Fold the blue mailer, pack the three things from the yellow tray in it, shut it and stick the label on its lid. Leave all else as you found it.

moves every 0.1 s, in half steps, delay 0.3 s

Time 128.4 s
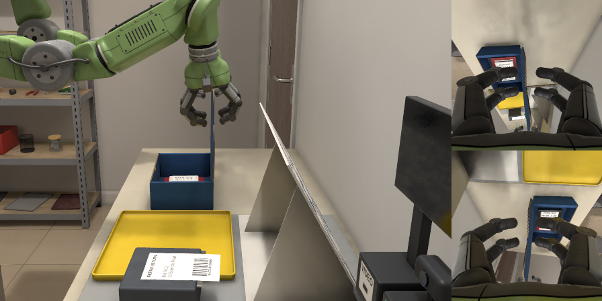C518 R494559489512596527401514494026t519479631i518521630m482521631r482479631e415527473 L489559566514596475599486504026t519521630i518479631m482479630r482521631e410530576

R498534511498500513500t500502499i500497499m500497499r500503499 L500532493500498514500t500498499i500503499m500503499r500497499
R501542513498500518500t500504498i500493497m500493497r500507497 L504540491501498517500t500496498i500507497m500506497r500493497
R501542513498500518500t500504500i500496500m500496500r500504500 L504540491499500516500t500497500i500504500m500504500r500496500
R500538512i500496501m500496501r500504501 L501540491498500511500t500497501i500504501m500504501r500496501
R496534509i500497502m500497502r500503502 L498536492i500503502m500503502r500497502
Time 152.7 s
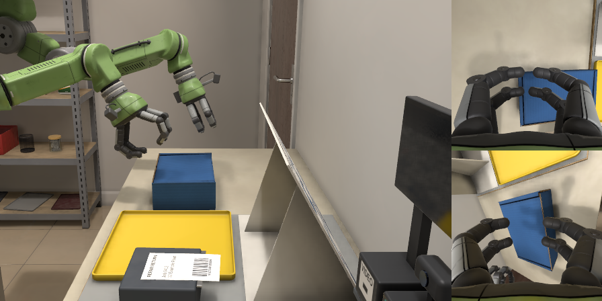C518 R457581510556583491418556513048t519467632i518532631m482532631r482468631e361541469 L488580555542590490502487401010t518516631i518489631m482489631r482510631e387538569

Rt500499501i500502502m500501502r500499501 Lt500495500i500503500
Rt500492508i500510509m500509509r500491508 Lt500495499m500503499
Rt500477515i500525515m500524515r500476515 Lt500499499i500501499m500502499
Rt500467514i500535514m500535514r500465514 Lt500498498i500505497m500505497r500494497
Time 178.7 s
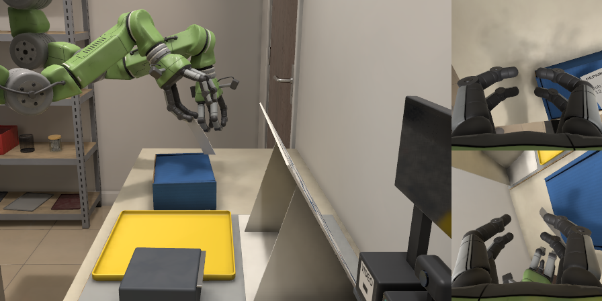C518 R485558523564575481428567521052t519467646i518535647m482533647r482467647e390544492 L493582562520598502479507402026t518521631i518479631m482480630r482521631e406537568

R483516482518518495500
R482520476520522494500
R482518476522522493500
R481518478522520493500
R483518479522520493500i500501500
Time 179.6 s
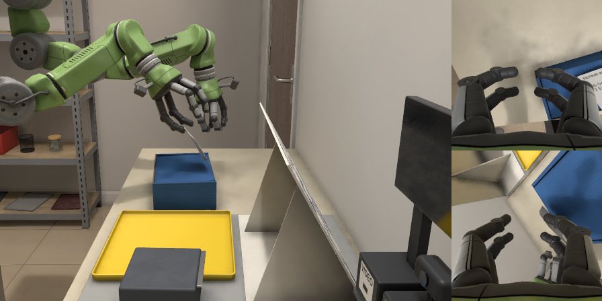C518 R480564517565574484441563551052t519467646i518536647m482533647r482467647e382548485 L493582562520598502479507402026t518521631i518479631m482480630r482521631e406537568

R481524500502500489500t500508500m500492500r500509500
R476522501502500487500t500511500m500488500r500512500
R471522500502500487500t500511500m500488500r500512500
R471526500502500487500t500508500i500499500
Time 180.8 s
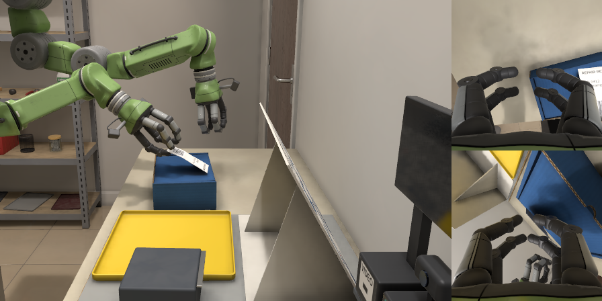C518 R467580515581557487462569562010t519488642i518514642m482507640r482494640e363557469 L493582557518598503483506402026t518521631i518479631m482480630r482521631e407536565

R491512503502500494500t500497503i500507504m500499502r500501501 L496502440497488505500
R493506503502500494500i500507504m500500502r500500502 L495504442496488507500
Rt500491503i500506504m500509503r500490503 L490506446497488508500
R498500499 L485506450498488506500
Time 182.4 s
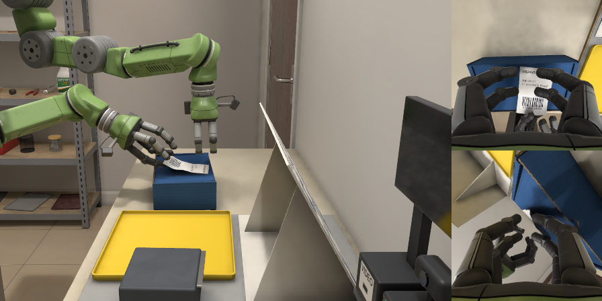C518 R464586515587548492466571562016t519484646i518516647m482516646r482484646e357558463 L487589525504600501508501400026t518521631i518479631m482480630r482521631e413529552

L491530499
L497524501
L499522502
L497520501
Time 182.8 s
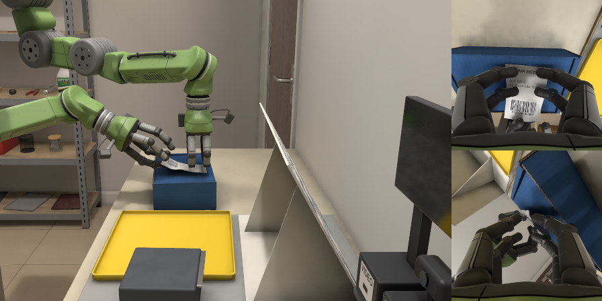C518 R463586514588548497463571560015t519484646i518515646m482516646r482484646e355557460 L483596519500600500513500401026t518521631i518479631m482480630r482521631e412530550

L494520501m500499501
R497498501i500499500 Li500499501r500501501
R492498497 Lt500501502i500499502m500499502
R486498496
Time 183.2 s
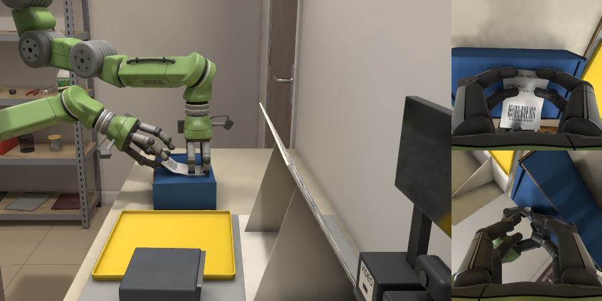C518 R463586514588548497463571560016t519484646i518517647m482516646r482484646e355557460 L483599519501600500513500401025t518520629i518479630m482480629r482520630e412532550

R482498495 Lm500498503r500502502
R478498493i500494497 Lt501502502i500499503
R471498490i500491496 Li500498503m500498504
R466498490i500490495 Lt501503503r500502502
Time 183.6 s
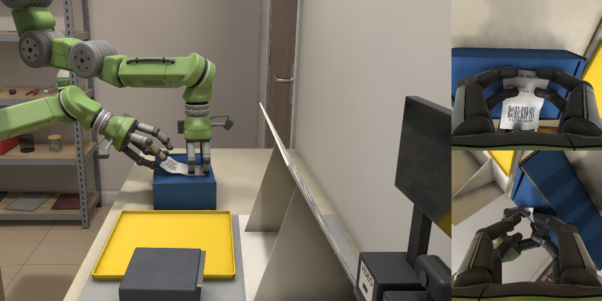C518 R461586514588548497463571560021t519484646i518521649m482516646r482484646e354557459 L483599519501600500513500401025t518520630i518480629m482480629r482520630e412532550

R464498489i500491496 Lm500497503
R472500491i500499500 Li500496503m500497503
Ri500502501 Lt500503503i500495503m500496503r500502502
R499500502
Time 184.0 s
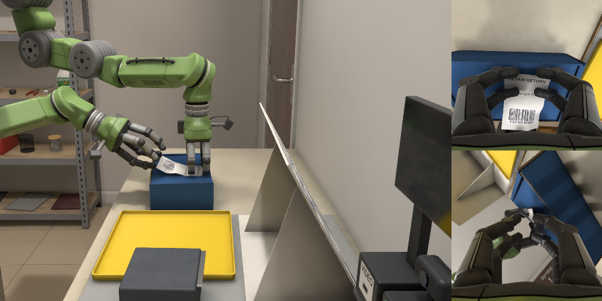C518 R456586512588548497463571560015t519484646i518516646m482516646r482484646e352556455 L483599519501600500513499401023t519520630i518481629m482480630r482520630e412532550

Lt500504503
Li500494504r500503503
Lm500495504
hold
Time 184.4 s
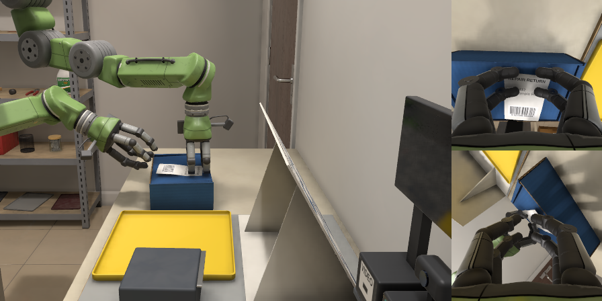C518 R453586511588548497463571560015t519484646i518515646m482516646r482484646e351555452 L483599519501600500512499401023t519520630i518481630m482480630r482520630e412532550

R502502501 Lt499505503i500493504
hold
Li500493504m500495503r500504502
Li500493504
Lm500494503
Li500492504r500504502
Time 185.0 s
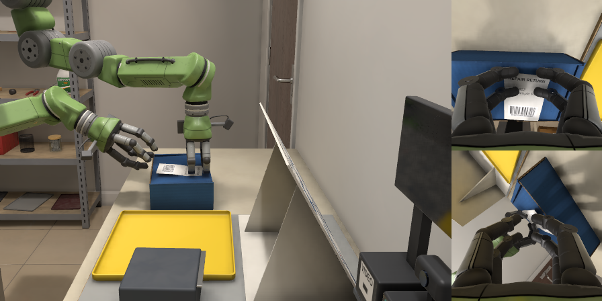C518 R453586511588548497463571560015t519484646i518515646m482516646r482484646e351555452 L483599519501600500513499401025t518521631i518480630m482480631r482520631e412532550

hold
Lr500505502
Lt500504503i500492504m500494503
hold
Li500492504
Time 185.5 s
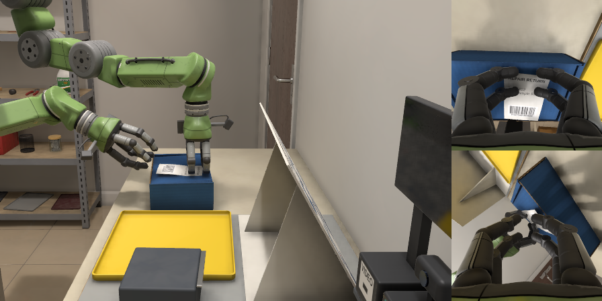C518 R453586511588548497463571560015t519484646i518515646m482516646r482484646e351555452 L483599519502600500513499401025t518521631i518480630m482480631r482520631e412532550

Lm500494503
Rt500498500i500502500m500502500r500498500 Lt501503503i500492504
R492490487t500493500i500508500m500508500r500493500 L492506504501494503500m500494503r500503502
R479478467t500487500i500513500m500513500r500487500e470488469 L488486504501488503500
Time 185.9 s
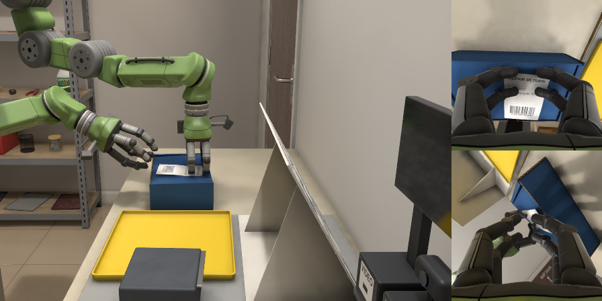C518 R453586511588548497463571560015t519484646i518515646m482516646r482484646e351555452 L483599519502600500513499401026t518521631i518479631m482479631r482522631e412532550

R480470451492496504500t500485500i500516500m500515500r500485500e458492470 L483484501501490503500t500502501r500501500
R489468440482490510500 L482494498t500499499i500499500m500502499r500498499
R500466435475486517500 L484512499t499498497i500505497m500504497r500497498
R508468433470482521500 L493526500t500497498i500506497m500505498
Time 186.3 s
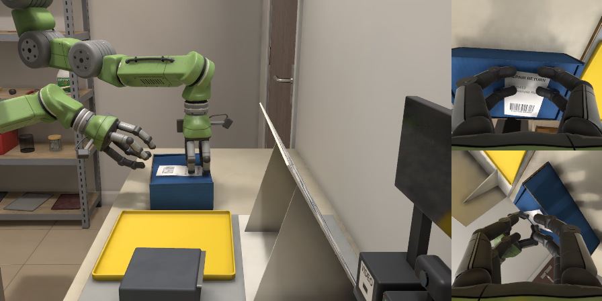C518 R451584508587548497463571560028t519478646i518521646m482522646r482478646e348553449 L482598519501600500517500401033t519524633i518475633m482475633r482524633e411531550

R513470432467480521500 L498526503i500506497m500503498
R518470433465480520500 L498520503t500500499m500504498r500497498
R519470431464480522500 L493504503t500496498i500509497m500509496r500491496
R519472431466480523500 L488482504t500492496i500513494m500514493r500485493
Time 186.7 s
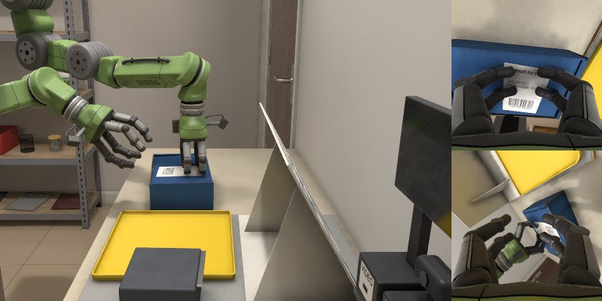C518 R450577493581558497449575543050t519467646i518533646m482532646r482468646e336549452 L480599518501600500519500402030t518522631i518476630m482477631r482522631e410533551

R510480452476486515500 L470474502499498504500t500491497i500513494m500514494r500486494
R500490481488494507500 L442478500498498506500t500503503i500495504m500494504r500507504
L431494500499500504500i500490506m500489506r500512506
L438506500
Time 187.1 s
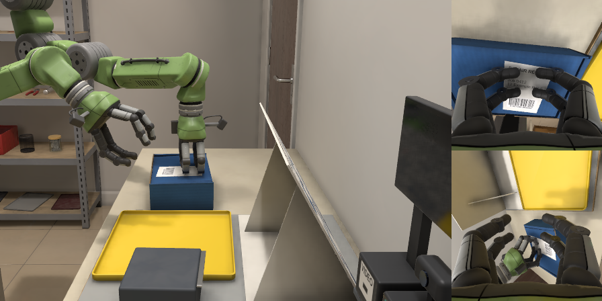C518 R454571478572569493432572515050t519467646i518533646m482533646r482467646e336547466 L479598519500600500519500402018t519518628i518484627m482485627r482514627e409533551

L460518500t500503501
L486526500
L500526500
L502522501
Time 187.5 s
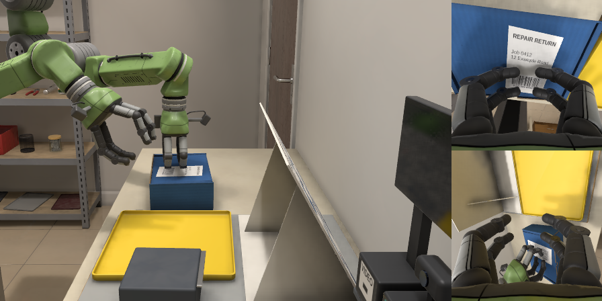C518 R454570475570571491430570509050t519467646i518533646m482533646r482467646e337546468 L466596518498600499519500402023t519520631i518481630m482481630r482519630e399534554

L496522502
hold
hold
L496518502t500503503i500498503m500498501r500502501
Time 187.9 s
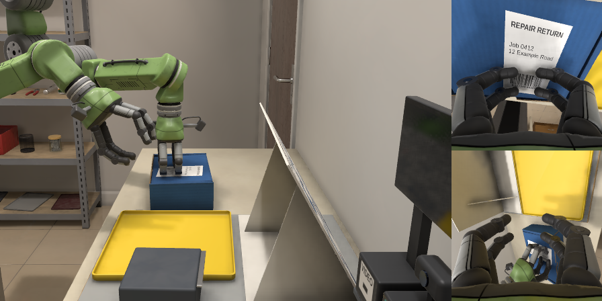C518 R454570475570571491430571509050t519467646i518533646m482533646r482467646e338546468 L465599518499600499519500402025t519520629i518479629m482479630r482521630e398535554

L496498502t500510503i500491503m500491501r500508501
Re500498500 L495470504t499517505i500484505m500484502r500515502e503492499
L501446513500504500500t499518503i500482503m500488501r500512501
L507434526501508496500t500506501i500492501m500494501r500506501
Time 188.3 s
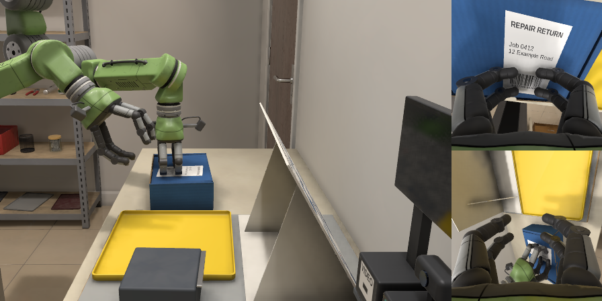C518 R454570476570571491430571509050t519467646i518533646m482533646r482467646e338547468 L465599518499600499519500402028t519522630i518478630m482477631r482523631e398535554

L509438544502512494500t500499499i500500499
L513440556504514491500t501496499m500501500
L516442563502516489500t500497499
L518444564502518489500
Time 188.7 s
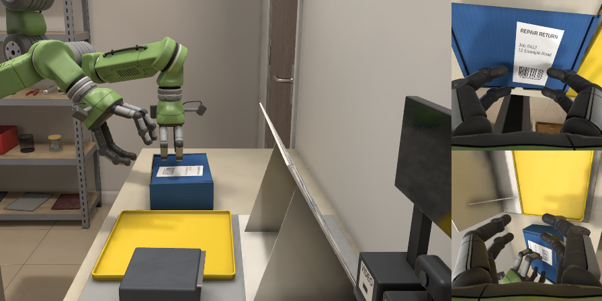C518 R455570475570571491430570509050t519467646i518533646m482533646r482467646e338546468 L466588522500600500515500401057t518537633i518464633m482466632r482534632e397533555

L518444567503518488500
L516444563503518488500
L509460544503512492500
L502484518
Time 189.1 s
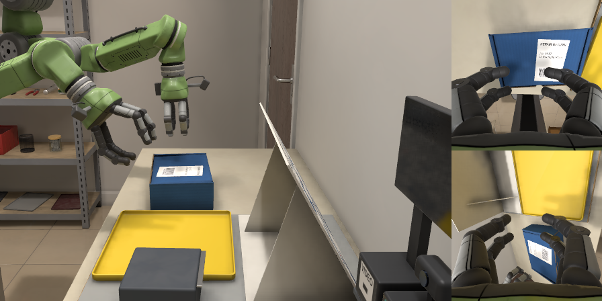C518 R454570476570571491430570509050t519467646i518533646m482533646r482467646e338546468 L470576536509600501502500400051t518533632i518466632m482467632r482533632e394530560

hold
hold
hold
hold
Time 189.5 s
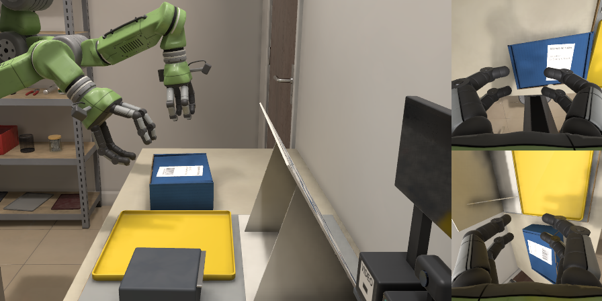C518 R454570476570571491430571509050t519467646i518533646m482533646r482467646e338546468 L472569543514599501495502400051t518533632i518466632m482467632r482533632e393529563

R497498501
R496498499
hold
hold
hold
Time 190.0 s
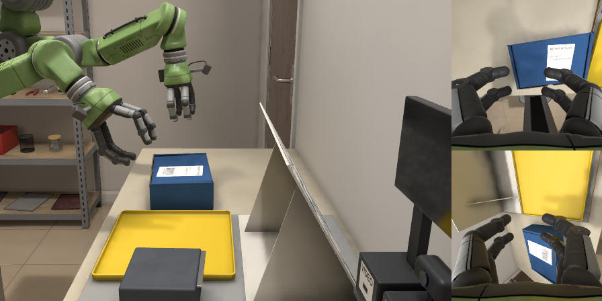C518 R454570475570571491430570509050t519467646i518533646m482533646r482467646e337546468 L472569543514599501495502400051t518533632i518466632m482467632r482533632e393529563

hold
hold
hold
hold
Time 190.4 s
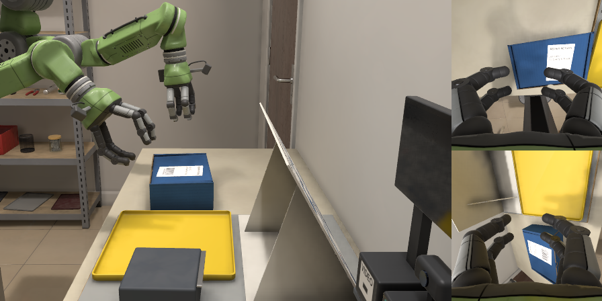C518 R454570475570571491430570509050t519467646i518533646m482533646r482467646e337546468 L472569543514599501495502400051t518533632i518466632m482467632r482533632e393529563

hold
hold
hold
hold
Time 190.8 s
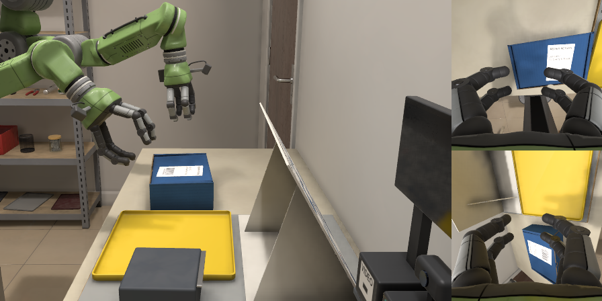C518 R454570475570571491430570509050t519467646i518533646m482533646r482467646e337546468 L472569543514599501495502400051t518533632i518466632m482467632r482533632e393529563

done
